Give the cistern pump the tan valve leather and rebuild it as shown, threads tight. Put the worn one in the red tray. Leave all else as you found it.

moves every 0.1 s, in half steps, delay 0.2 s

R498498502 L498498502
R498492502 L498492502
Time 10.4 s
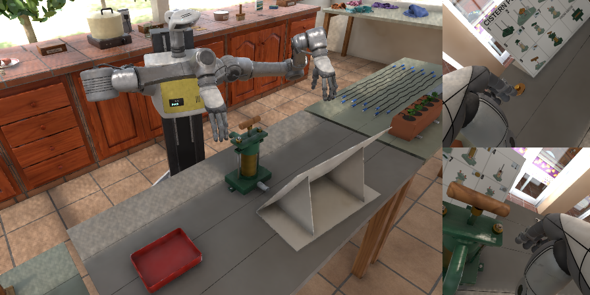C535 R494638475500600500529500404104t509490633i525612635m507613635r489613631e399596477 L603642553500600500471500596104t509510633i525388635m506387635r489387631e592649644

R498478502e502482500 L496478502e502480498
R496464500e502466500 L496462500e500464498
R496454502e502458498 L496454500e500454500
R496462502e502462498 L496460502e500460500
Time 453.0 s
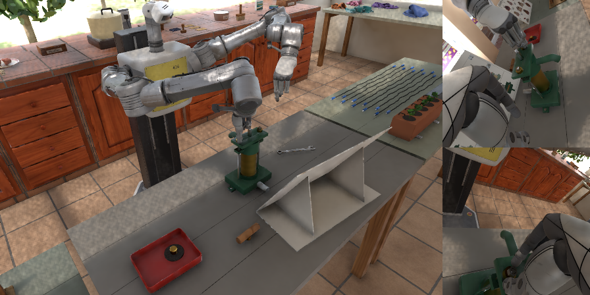C535 R512640463500600500502500600008t516533634i517568636m507547580r489544571e432599460 L552629518500600500533500594012t515469634i516430635m507453580r489457571e562583629

Rt501504500i500496500
R496498500500508500500t500503499i500495498
R496498500500520500500t501509497i501491496m500500498r500500498
R496500500500536500500t501514495i502486494m500500496r500500497
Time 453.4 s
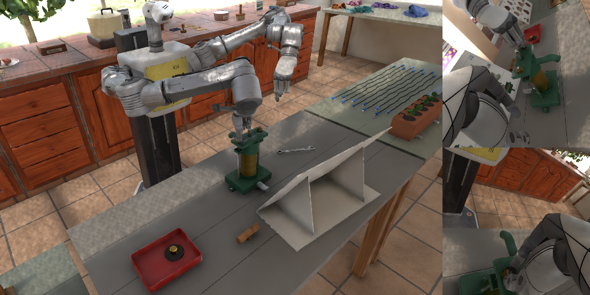C535 R512640464499600500503500600002t516537635i517563636m507547580r489544571e432599460 L552629518500600500533500594012t515469634i516430635m507453580r489457571e562583629

R496498500500550498500t501514495r500500497
R496498500500574498500t501514495i502486495m500500497r500500497e423484470
R494498500500596498500t501514495m500500497r500500497
R494498500500608498500t501514495m500500497r500500497
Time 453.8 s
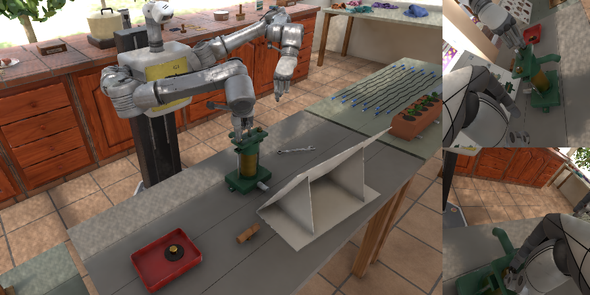C535 R512640464499600500526500596001t516538634i517562635m507547577r489544569e425598457 L552629518500600500533500594012t515469634i516430635m507453580r489457571e562583629

R494498500500610498500t501514496m500500497r500500497e411444493
R496498502500606498500t501514496m500500497r500501497
R496496502500602496500t501514496m500500497r500501497e452414524
R496498502500598496500t501514495m500500497r500501497
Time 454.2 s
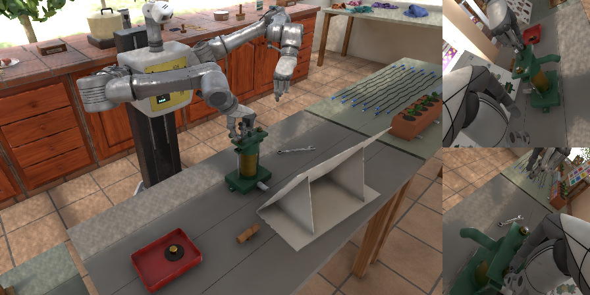C535 R512640463498600500583502555001t516538634i517562635m507547574r489544565e406589453 L552629518500600500533500594012t515469634i516430635m507453580r489457571e562583629

R496498504500594496500t501514495m500500497r500501498e494428533
R496498504500596498500t501514495m500501497r500501498
R496498504498600498500t501514496r500502499
R498498504498606500500t501513496e557468532
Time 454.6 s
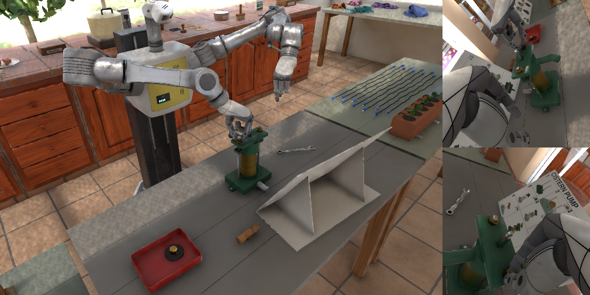C535 R512640463499600501599501488001t516538634i517562635m507548570r489545561e399573458 L552629518500600500533500594012t515469634i516430635m507453580r489457571e562582629

R498498504498610500500t501513496
R498498504498612500500t501513496e592468553
R498498504498610500500t501513496
R498498504496610502500t500514496e605480564
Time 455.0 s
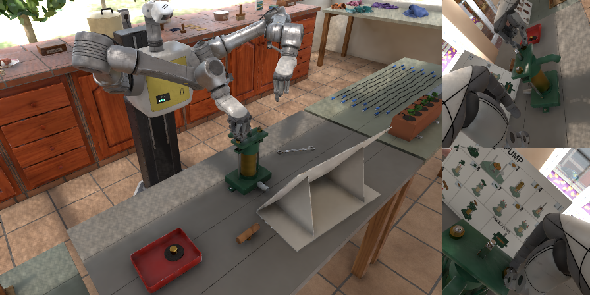C535 R511640463500600502565501424001t516538634i517562635m507549568r489547560e408566465 L552629518500600500533500594012t515469634i516430635m507453580r489457571e562582629

R500498502498610502500t500514495
R500498502498610504500t500514495e606500570
R498498502498610504500t500514495e602510570
R500498502498610502500t500514495
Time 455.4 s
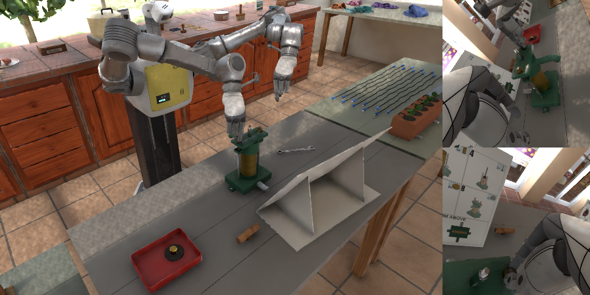C535 R511640463502600501493501400001t516538634i517562635m507549568r489547560e427561476 L552629518500600500533500594012t515469634i516430635m507453580r489457571e562582629

R498498502498610502500t500514495e596526571
R498498502498590502500t500513496e584518576
R500496504498550502500t500514495
Rt500514496
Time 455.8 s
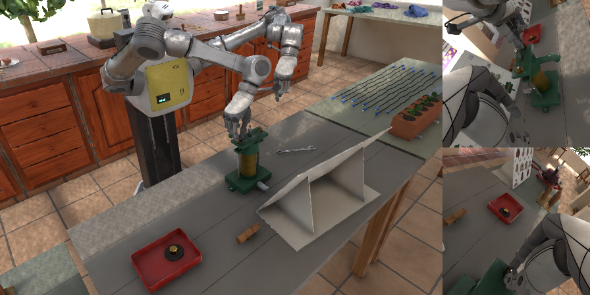C535 R511640463501600500424501435002t516537634i517561635m507549568r489547560e445564489 L552629518500600500533500594012t515469634i516430635m507453580r489457571e562582629

Rt500513496
Rt500513496
Rt500507498i501492498
R498498500500498500500t500501500i500499500
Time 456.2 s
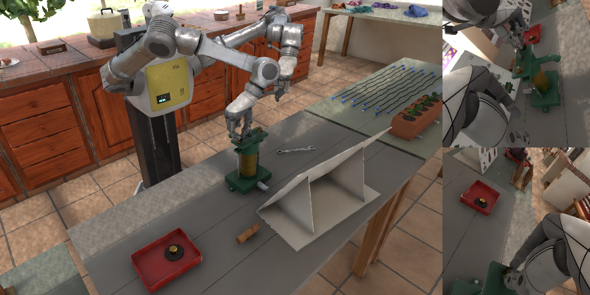C535 R511640463500600500412500453001t517538634i517562636m507549568r489547560e451564494 L552629518500600500533500594012t515469634i516430635m507453580r489457571e562582629

Rt500499500i500501500
R498500500
R498500500500480500500t500499499i500500499
R496500500500438500500t500499500i500500499e467470490
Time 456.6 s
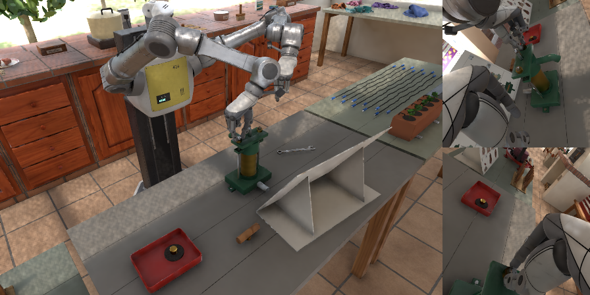C535 R511640463500600499412499452003t516537634i517564636m507549568r489547560e451564494 L552629518500600500533500594012t515469634i516430635m507453580r489457571e562582629

R496498500500400498500t499495500i499504500
R494496502502386498500t499494500i499506499m500498504r500498505
R494498502502382498500t499495500i499505500m500497505r500497507e412466453
R496500500500382498500t500498500i500502500m500499508r500497507
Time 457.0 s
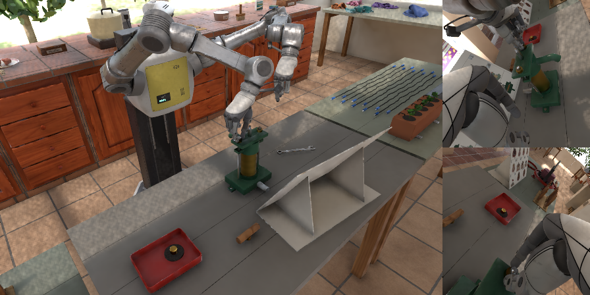C535 R512640463500600499437499422006t516536634i517566635m507549568r489547560e444559492 L552629518500600500533500594012t515469634i516430635m507453580r489457571e562582629

R496498500500382498500r500499505
R496498500502382498500m500500504r500499504e398512424
R496498498502382498500i500499500m499500502r500500503
R494498498502382498500m499500502e406536431
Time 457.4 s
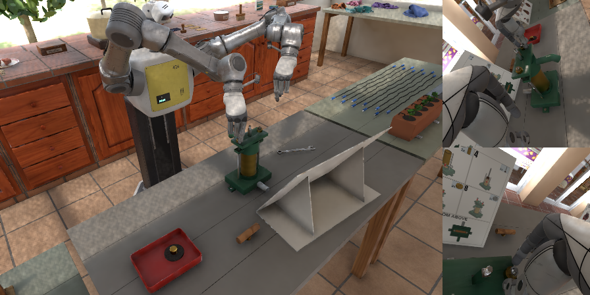C535 R512640464499600500515500401012t515531634i516571636m507546576r489544568e425554482 L552629518500600500533500594012t515469634i516430635m507453580r489457571e562583629

R494498498502388498500m500500502
R496498500502398498500m500500502
R498498498504408498500m500501502
R500498498504412498500e479560456
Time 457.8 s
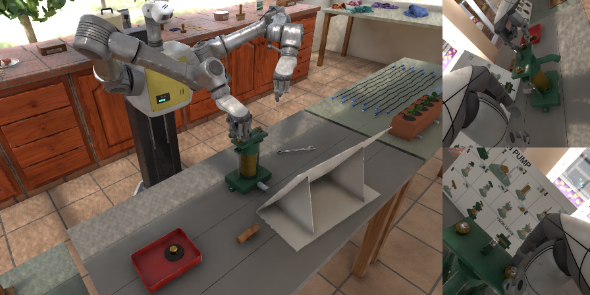C535 R511640464498600499583501444011t515531634i516571636m507546578r489544571e406559469 L552629518500600500533500594012t515469634i516430635m507453580r489457571e562582629

R500498498502414498500e487600439
R498500500502412498500e501634430
R496500498502400500500e530644442
R496498498504390500500
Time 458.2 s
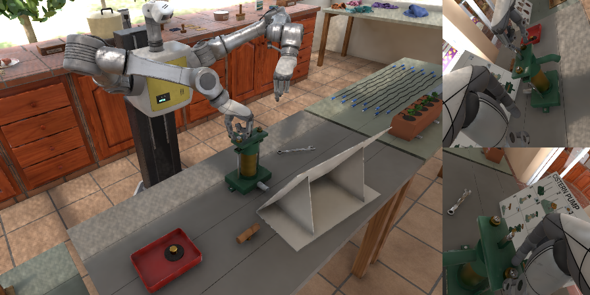C535 R512640464499600499600501505011t515531634i516570636m507547580r489544571e400571460 L552629518500600500533500594012t515469634i516430635m507453580r489457571e562582629

R496500500504382502500
R498498502504382502500
R498498504502380502500e631540540
R498500504502388502500e631512556
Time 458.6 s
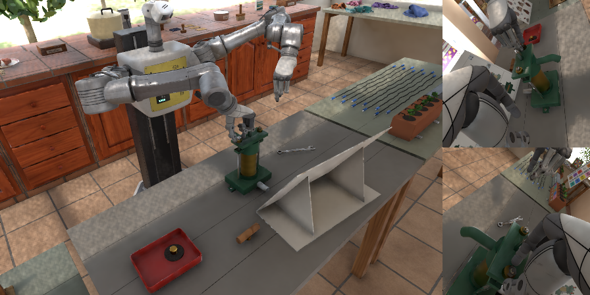C535 R511640463500600499570501572011t515531634i516570636m507547580r489544571e410594452 L552629518500600500533500594012t515469634i516430635m507453580r489457571e562582629

R498498504502428502500
R496498504500472504500
hold
hold
